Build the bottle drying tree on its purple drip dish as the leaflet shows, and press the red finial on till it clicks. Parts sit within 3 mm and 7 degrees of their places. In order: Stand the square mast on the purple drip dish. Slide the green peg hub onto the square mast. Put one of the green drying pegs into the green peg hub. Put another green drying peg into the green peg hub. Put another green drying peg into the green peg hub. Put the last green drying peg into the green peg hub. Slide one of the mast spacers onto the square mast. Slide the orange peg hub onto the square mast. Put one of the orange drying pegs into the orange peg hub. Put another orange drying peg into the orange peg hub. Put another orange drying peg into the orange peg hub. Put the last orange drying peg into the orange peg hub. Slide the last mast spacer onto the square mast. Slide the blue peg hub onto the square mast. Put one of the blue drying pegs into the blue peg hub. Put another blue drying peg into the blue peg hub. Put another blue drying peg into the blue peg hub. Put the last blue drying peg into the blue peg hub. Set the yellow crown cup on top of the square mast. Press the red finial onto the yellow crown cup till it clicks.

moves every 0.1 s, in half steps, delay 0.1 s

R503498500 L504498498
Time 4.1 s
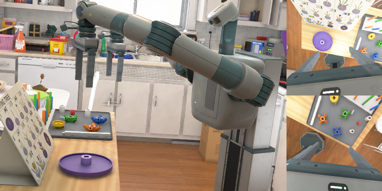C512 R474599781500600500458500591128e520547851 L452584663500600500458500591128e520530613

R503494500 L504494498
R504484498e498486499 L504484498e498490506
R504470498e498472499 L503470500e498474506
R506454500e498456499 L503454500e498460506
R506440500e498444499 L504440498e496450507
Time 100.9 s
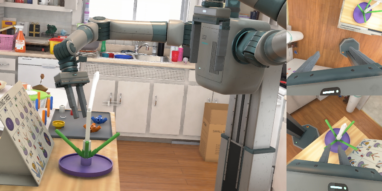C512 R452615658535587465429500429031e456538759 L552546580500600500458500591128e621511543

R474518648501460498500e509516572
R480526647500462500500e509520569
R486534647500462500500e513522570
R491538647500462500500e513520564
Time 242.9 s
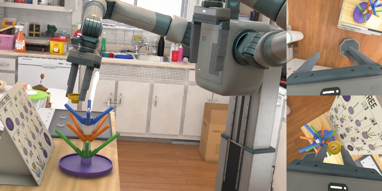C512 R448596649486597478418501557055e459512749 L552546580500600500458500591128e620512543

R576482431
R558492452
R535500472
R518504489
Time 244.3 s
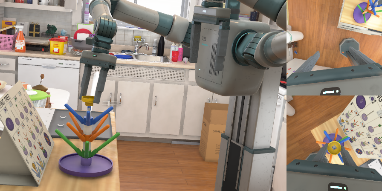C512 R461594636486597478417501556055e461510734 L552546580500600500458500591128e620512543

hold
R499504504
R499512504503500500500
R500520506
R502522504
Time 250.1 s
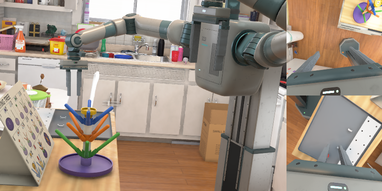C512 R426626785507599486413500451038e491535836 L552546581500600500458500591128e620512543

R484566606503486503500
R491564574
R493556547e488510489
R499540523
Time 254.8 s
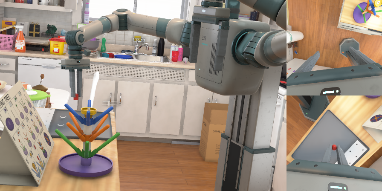C512 R434617747509599489422500437021e479530822 L552546581500600500458500591128e620512543

R517442366498494499500
R517444366e447464403
R515448364500494500500
R515450364
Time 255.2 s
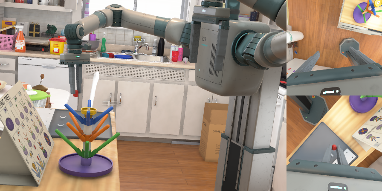C512 R437608725510599489424500435021e470524808 L552546581500600500458500591128e620512543

R516452363499494502500
R518452361497494500500e463472385
R522456362497494500500e466474380
R523456364497494500500e472472377
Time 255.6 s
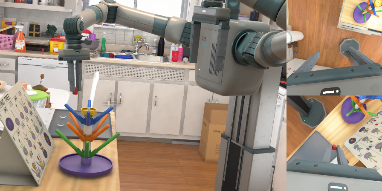C512 R439601702510599489426500432021e463519790 L552546581500600500458500591128e620512543

R529460363e478476377
R533464365497494500500e483480376
R539468364e489484373
R543472365500494500500e496484374
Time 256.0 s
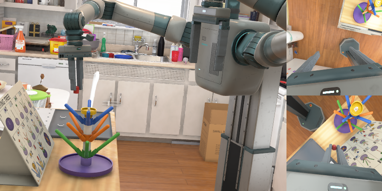C512 R444595679511599489429500430021e459514770 L552546581500600500458500591128e620512543

R551476366500496500500e500490372
R556480369e506492372
R559486371497498500500e510498376
R558494378e515502380
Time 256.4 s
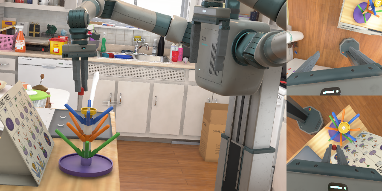C512 R452591657511599490430501428021e459512750 L552546580500600500458500591128e620512543

R554502390e517508390
R541514414e515512410
R530522441e510518437
R516522469
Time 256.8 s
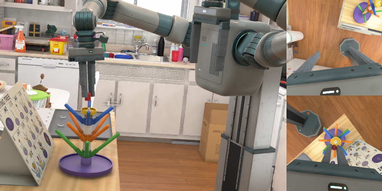C512 R460592639511599490431500428021e461512732 L552546580500600500458500591128e620512543

R509518489
R503508500
hold
hold
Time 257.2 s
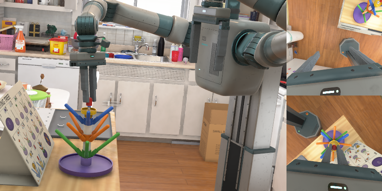C512 R461595636511599489430500428021e462514728 L552546581500600500458500591128e620512543

hold
hold
hold
R500498506
hold
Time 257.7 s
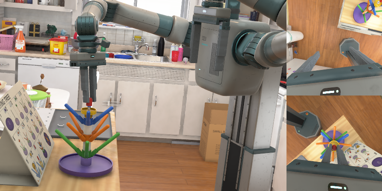C512 R462595636511599489430500428021e462514728 L552546580500600500458500591128e620512543

hold
R502498504
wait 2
R502504504
R502510504501500498500
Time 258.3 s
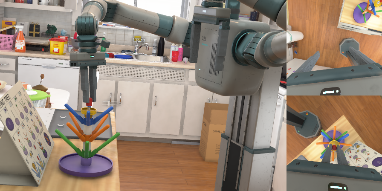C512 R461595636511599489430500428021e462514728 L552546580500600500458500591128e620512543

R502516504
R502518501
R502518501
R503518503
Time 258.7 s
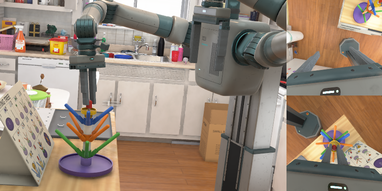C512 R461598636512599490430501428021e461516727 L552546580500600500458500591128e620512543

R503518503502500501500
R503518503
R502518501
R503524503
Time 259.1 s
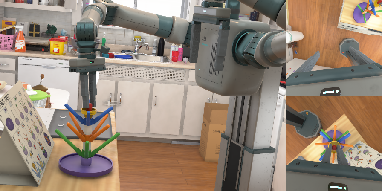C512 R462600636511599490430501428021e461517727 L552546581500600500458500591128e620512543

hold
hold
hold
R502514504
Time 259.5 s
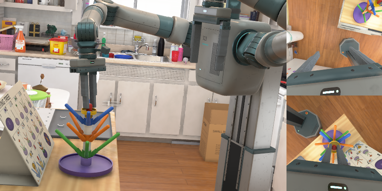C512 R462600636511599490430500428021e461518726 L552546581500600500458500591128e620512543

R502506504
R502498504
R502490504
R505482504e504486495
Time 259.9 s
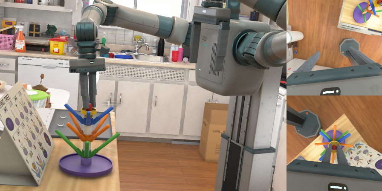C512 R461600636511599490430501428021e461518726 L552546580500600500458500591128e620512543

R505476504
R505478504
hold
hold
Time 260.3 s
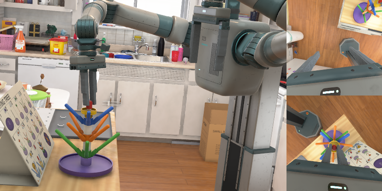C512 R462597636511599490430501428021e462515727 L552546581500600500458500591128e620512543

hold
hold
R502504504
R502510504
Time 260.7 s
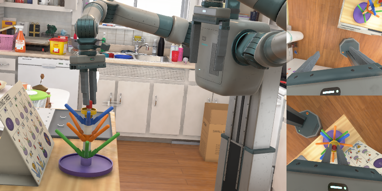C512 R462597636511599490430501428021e462515727 L552546580500600500458500591128e620512543

R502514504
R502514504
hold
R503504503
